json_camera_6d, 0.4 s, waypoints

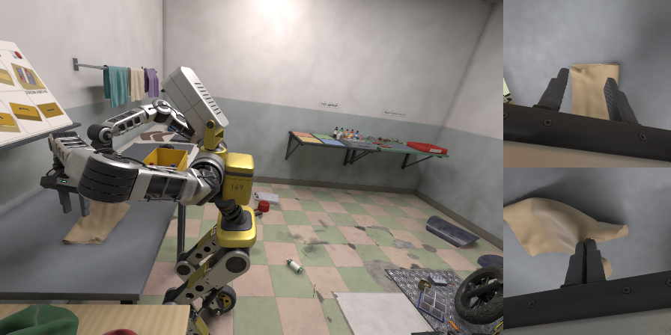R -558 74 880, -13 93 35, -10 -36 93, 2. L -524 128 688, -13 93 35, -98 -16 7, 49. Base. Camera 1400, 13 -93 -35
{"right": {"position": [-0.558, 0.074, 0.880], "rotation": [-0.986, -0.090, -0.137, -0.095, -0.364, 0.927], "gripper": 0.002}, "left": {"position": [-0.524, 0.128, 0.688], "rotation": [-0.126, 0.335, -0.934, -0.984, -0.165, 0.073], "gripper": 0.049}, "base": [0.000, 0.000, 0.000]}

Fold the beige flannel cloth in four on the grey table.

{"right": {"position": [-0.562, 0.089, 0.896], "rotation": [-0.986, -0.090, -0.137, -0.095, -0.364, 0.927], "gripper": 0.004}, "left": {"position": [-0.524, 0.128, 0.687], "rotation": [-0.126, 0.335, -0.934, -0.984, -0.165, 0.073], "gripper": 0.049}, "base": [0.000, 0.000, -0.001]}
